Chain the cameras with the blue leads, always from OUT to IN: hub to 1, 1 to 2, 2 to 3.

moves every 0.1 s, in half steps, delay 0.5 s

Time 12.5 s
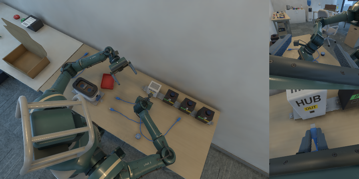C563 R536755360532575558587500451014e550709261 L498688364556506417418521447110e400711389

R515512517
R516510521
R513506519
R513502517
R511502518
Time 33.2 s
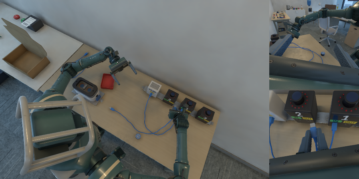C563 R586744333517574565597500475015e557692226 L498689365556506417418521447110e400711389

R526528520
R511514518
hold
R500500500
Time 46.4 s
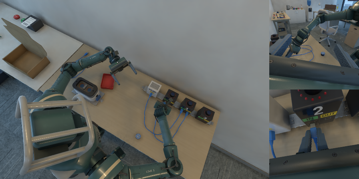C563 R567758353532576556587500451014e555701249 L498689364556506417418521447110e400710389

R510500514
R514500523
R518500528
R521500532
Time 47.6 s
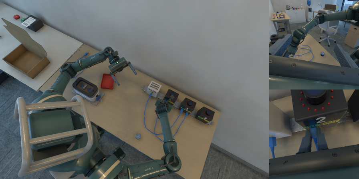C563 R569758355531578555587500451014e554700252 L498688364556507417418521447110e400710389

hold
R499498498
hold
hold
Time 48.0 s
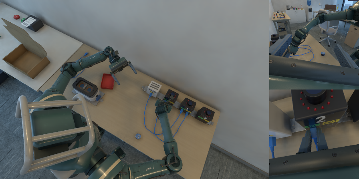C563 R569758355532576556587500451014e555700251 L498689365556506417418521447110e400710389

hold
R500500500
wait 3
R500500500500500500510 L494504510500494506460
R499496496500500500517 L489508521499488511460
R492484486 L482512536498482517460
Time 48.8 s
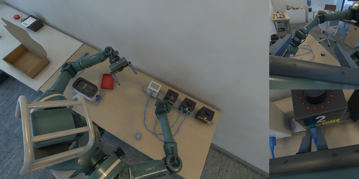C563 R569758355532576556587500451014e555700251 L498688364556506417418521447110e400710389

R487468473 L480516542497478521460
R486450462 L477516547496476524460
R488436456500500500504 L474518552496474526460
R498426453 L473520555496472526460
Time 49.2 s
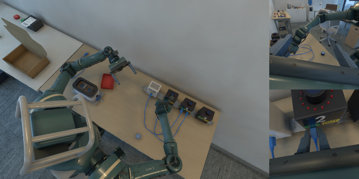C563 R569758355532576556587500451029e555700251 L497689367559508419420517443099e397710389

R508420450 L472522553496472526468
R518426442500502500500 L471524553498472525500
R523438432500506500500e500466430 L471522553498472525500
R527452421501510498500e494472423 L468522552498470525500
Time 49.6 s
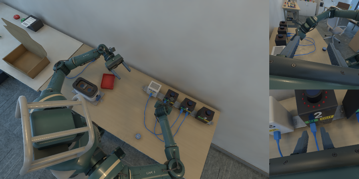C563 R566748348532576556587500451035e557696243 L492693377570517430429502430063e387706389

R529464414501510498500e488478416 L466524552498470525500
R532474411501512498500 L464526551498470523500e458472490
R534482408502514499500 L464530551498470523500
R534486408504514499500 L460530552500470523500
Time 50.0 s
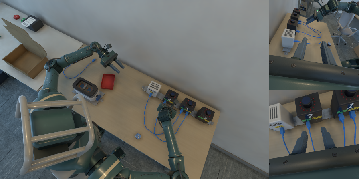C563 R569732336533576556586500449035e557689230 L486698388578530445446489417031e377701389

R532490409503514497500 L457532550500468523500
R530490416503512497500 L455532549501468520500
R526492427501510498500 L453534548501466518500
R520494443502508499500 L450538546501466518500
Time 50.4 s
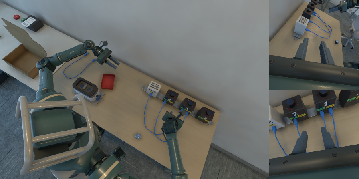C563 R575726319538575554582500443035e555685217 L479702398582542461466480408031e370697387

R514496459500506500500 L448538547503466518500
R508498477500504500500 L446540545505466517500
L443542542504466515500
L440544539504466515500
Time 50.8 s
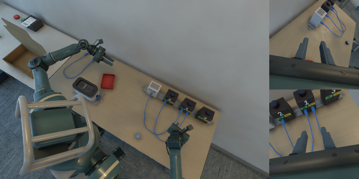C563 R582724299545572552576500434035e546684196 L469710409581556483495477403031e359691383

L438544539506464515500
L435546538509464512500
L432548534509464510500
L430550533509464510500
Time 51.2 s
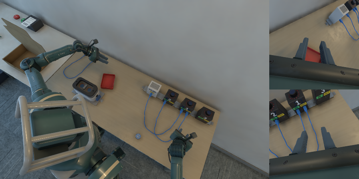C563 R584723293547572551574500432035e543683192 L457719419575566504523480405031e351688378

L430550531511466510500
L437544527510468508500
L444536523508472508500
L456530520506478507500
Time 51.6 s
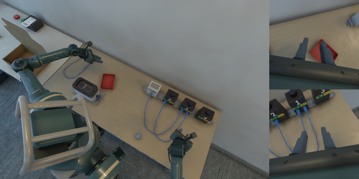C563 R584723293547572551574500432035e543683192 L443728427565571526549488413031e344683373

L469522514505484505500
L483512507
hold
hold
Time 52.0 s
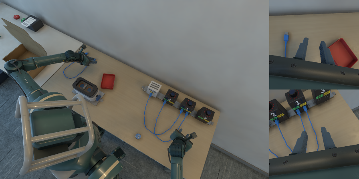C563 R584723293547572551574500432035e543683192 L430738433552572545568497427031e340679368

hold
L501500502
hold
R499500498
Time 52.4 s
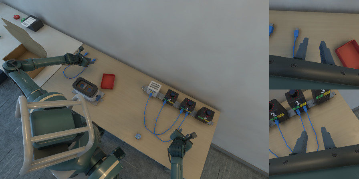C563 R584723293547572551574500432035e543683192 L426741435547572550573500432031e340679368

hold
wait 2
L490512509
L480526520500498500500
L472542528
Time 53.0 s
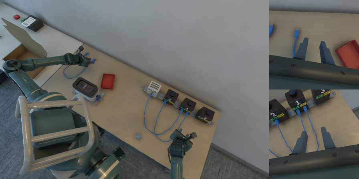C563 R584723293547572551574500432035e543683191 L426741435547572550573500432031e340679368

L467550533
L466550536
L470546535
L474536527
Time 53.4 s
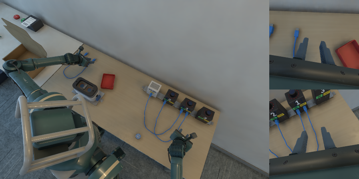C563 R584723293547572551574500432035e543683191 L424743436547572550573500432031e340679368

L480526520
L488514511
hold
hold
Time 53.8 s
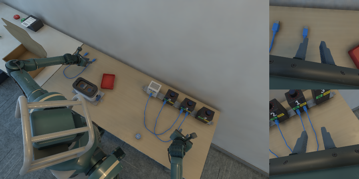C563 R584723293547572551574500432035e543683191 L418753443547572551574500432031e342682370

hold
L508506508500498500500
L518514520500496500500
L528522530500494500500
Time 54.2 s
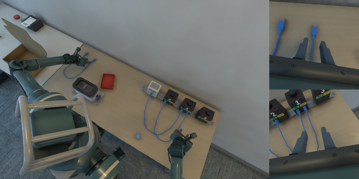C563 R584723293547572551574500432035e543683191 L414757447547572551574500432031e342683371

L532526535500494500500
L529530534500494500500
L524530527500494500500
L515528517
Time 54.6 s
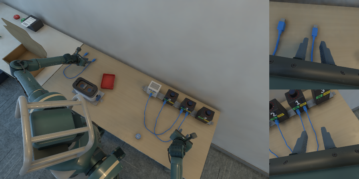C563 R584723293547572551574500432035e543683191 L416759449546572551574500433031e344685372

L506524509
L501502502
hold
hold
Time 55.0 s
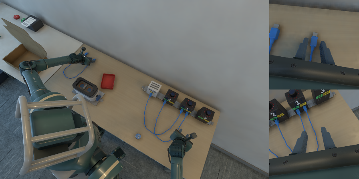C563 R584723293547572551574500432035e543683191 L422764455544573553577500436031e349691376

L500500500
hold
hold
L498502501
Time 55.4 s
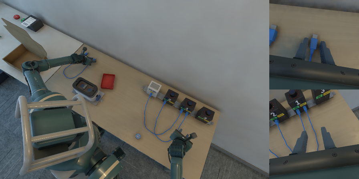C563 R584723293547572551574500432035e543683191 L423765456544572553578500437031e351694378

L498502501500498500470
hold
L498502501
hold
L498502501
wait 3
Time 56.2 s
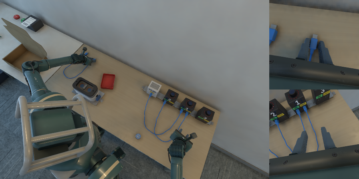C563 R584723293547572551574500432035e543683191 L423765456543572554578500438019e351694378

L497482497
L494458493
L499430490500502500500
L507416486500506500500
L516404483501510498500
L524400479501514496500
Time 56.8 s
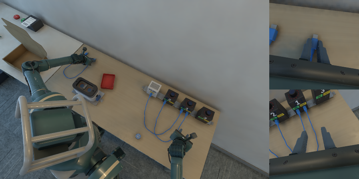C563 R584723293547572551574500432035e543683191 L422765456543572554578500438015e351693377

L527398478501514496500
L527398478501514496500
L527398478501514496500
L527400478501514496500
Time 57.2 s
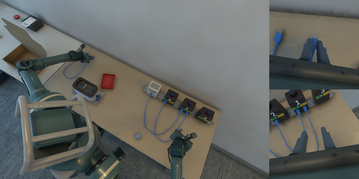C563 R584723293547572551574500432035e543683191 L422750453544572553577500436015e346686374

L527400478501514496500
L527398478501514496500
L527398478501514496500
L527400478501514498500
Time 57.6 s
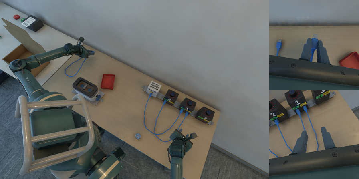C563 R584723293547572551574500432035e543683191 L428728448552570549570498428015e343682372

L529400476501516498500
L530400473501516496500
L532402471501516496500
L535404468501516496500e546498533
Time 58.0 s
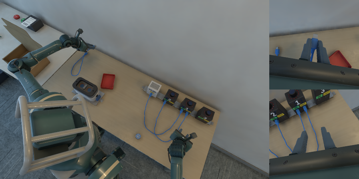C563 R584723293547572551574500432035e543683191 L434707443559568543562497421015e345682373

Re500496500 L538406463501518496500e550492532
L541408458502518493500
L544412455502520493500
L546412453500520494500
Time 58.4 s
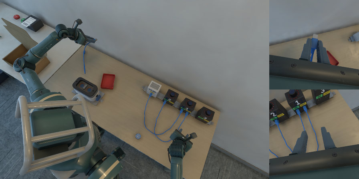C563 R584723293547572551574500432035e543683191 L440685438565566537552496415015e352684379

L546416449501522496500
L549420444503522495500
L553422441502524493500
L552424439502524493500
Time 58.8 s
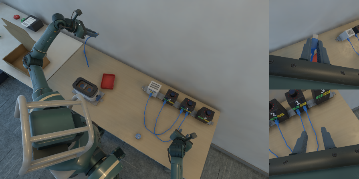C563 R584723293547572551574500432035e543683191 L446668431571564530542496409015e360683384

L554428436502524493500
L555430434502524493500
L555432434502524493500
L555432434502524491500
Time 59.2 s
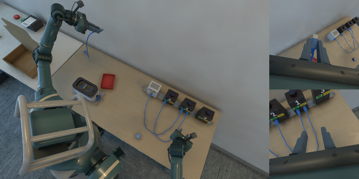C563 R584723293547572551574500432035e543683191 L458648418578560517524496403015e378675391

L555432432502526491500
L553432434502524493500
L548438440502522493500
L542446448500520494500
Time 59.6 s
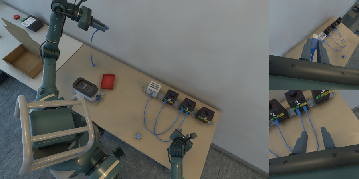C563 R584723293547572551574500432035e543683191 L469632404583556503506497400015e392667392

L531458461501516496500
L522470472501510498500
L512484484
L505494495499502498500
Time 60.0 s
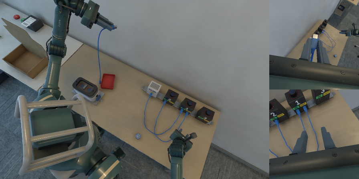C563 R584723293547572551574500432035e543683191 L481618390585552489488499401015e405657389

hold
hold
hold
hold
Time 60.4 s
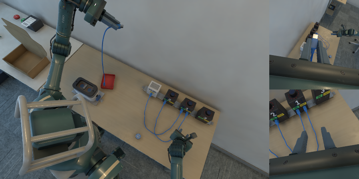C563 R584723293547572551574500432035e543683191 L487610382584550481478500403015e411651386

hold
B500498501
B501494502
B501489505
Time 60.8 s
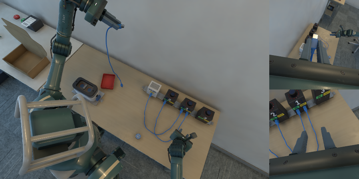C563 R584723293547572551574500432035e543683191 L487609382585549480477500403015e411651386

B501484507
B502480509
B503476510
B503472512
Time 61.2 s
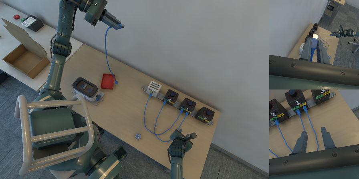C563 R584723293547572551574500432035e544683191 L487610382585549480477500403015e412651385

B503469513
B503466515
B504464516
B504463516
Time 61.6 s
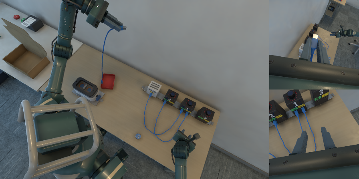C563 R590723292546572552575500434035e552683189 L490609379585549482480500402015e415651380

B504462516
B504462516
B504463516
B504464516
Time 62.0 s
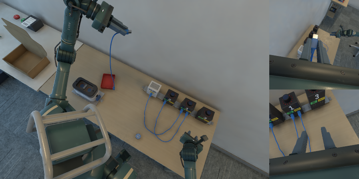C563 R598723290544572554577500437035e563683187 L496609374586549485483500401015e420651373

B504466515
B503469514
B503472512
B502475511
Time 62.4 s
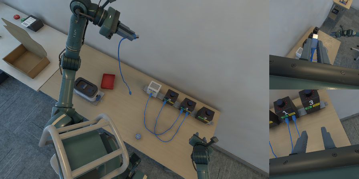C563 R611723288541572556581500441035e584683183 L504609366586550490488500401015e430651360

B502479509
B502484507
B501489505
B500493503
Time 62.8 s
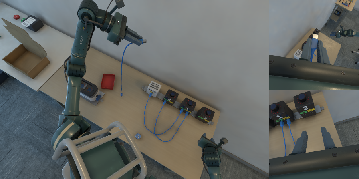C563 R620723288539572558583500444035e595683181 L511610361587550493492500400015e435651353

hold
hold
hold
hold
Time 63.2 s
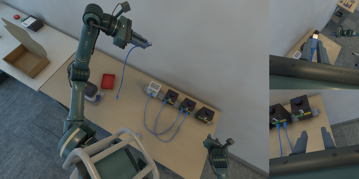C563 R628723287537572559585500447035e606683180 L516609358587550496495500400015e441651347

hold
hold
hold
hold
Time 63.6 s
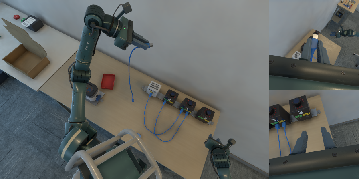C563 R628723287537572559585500447035e607683180 L516610357587550496496500400015e441651347

hold
hold
hold
hold
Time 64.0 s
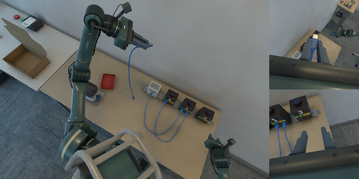C563 R628723287537572559585500447035e607683180 L516610357587550496496500400015e441651347

hold
hold
hold
hold
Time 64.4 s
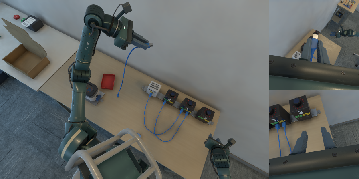C563 R628723287537572559585500447035e607683180 L516610357587550496496500400015e441651347

hold
hold
hold
hold
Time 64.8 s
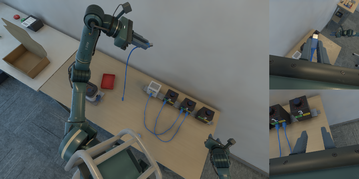C563 R628723287537572559585500447035e607683180 L516610357587550496496500400015e441651347

hold
hold
hold
hold
